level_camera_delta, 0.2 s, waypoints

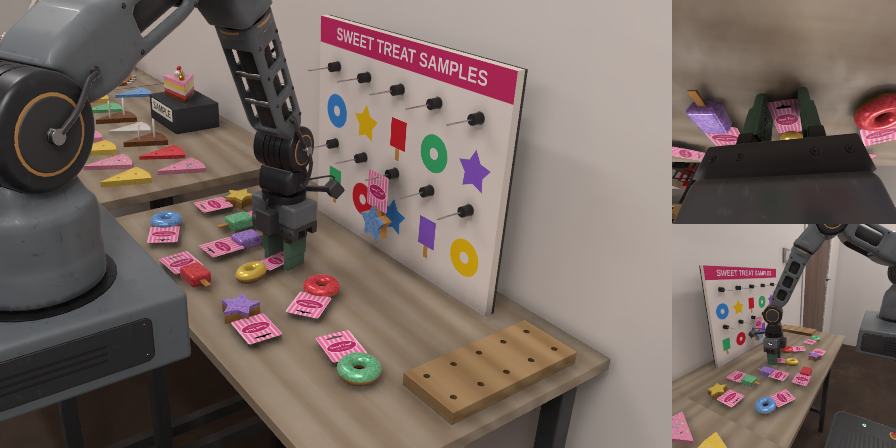R -70 558 1042, 0 100 0, 75 0 -66, 33. Camera 571, 1 43 90, 100 -3 0

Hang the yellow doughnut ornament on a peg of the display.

R500495500500500500496
